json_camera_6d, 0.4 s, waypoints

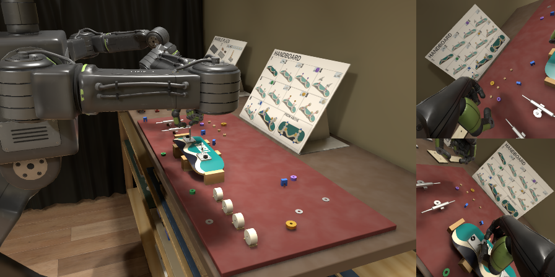R -57 -31 1005, 1 94 35, 80 -22 56, 3, tips 18 33 107, 19 58 108, 7 44 66, -10 41 59, -21 40 54. L -68 -157 1230, 0 93 36, -100 0 1, 12, tips 17 -28 106, 17 -67 107, 6 -43 75, -10 -40 66, -21 -39 60. Base. Camera 425, -1 -93 -36
{"right": {"position": [-0.057, -0.031, 1.005], "rotation": [-0.600, -0.276, 0.751, 0.800, -0.217, 0.560], "gripper": 0.003, "thumb": [0.018, 0.033, 0.107], "index": [0.019, 0.058, 0.108], "middle": [0.007, 0.044, 0.066], "ring": [-0.010, 0.041, 0.059], "little": [-0.021, 0.040, 0.054]}, "left": {"position": [-0.068, -0.157, 1.230], "rotation": [-0.007, 0.361, -0.933, -1.000, 0.002, 0.009], "gripper": 0.012, "thumb": [0.017, -0.028, 0.106], "index": [0.017, -0.067, 0.107], "middle": [0.006, -0.043, 0.075], "ring": [-0.010, -0.040, 0.066], "little": [-0.021, -0.039, 0.060]}, "base": [0.000, 0.000, 0.000]}

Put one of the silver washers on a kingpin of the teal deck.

{"right": {"position": [-0.055, -0.029, 1.003], "rotation": [-0.601, -0.276, 0.751, 0.799, -0.218, 0.560], "gripper": 0.000, "thumb": [0.018, 0.037, 0.105], "index": [0.019, 0.054, 0.106], "middle": [0.007, 0.044, 0.066], "ring": [-0.010, 0.041, 0.059], "little": [-0.021, 0.040, 0.053]}, "left": {"position": [-0.068, -0.157, 1.230], "rotation": [-0.007, 0.362, -0.932, -1.000, 0.001, 0.008], "gripper": 0.012, "thumb": [0.017, -0.028, 0.106], "index": [0.017, -0.067, 0.108], "middle": [0.006, -0.043, 0.075], "ring": [-0.010, -0.041, 0.066], "little": [-0.021, -0.039, 0.060]}, "base": [0.000, 0.000, 0.000]}
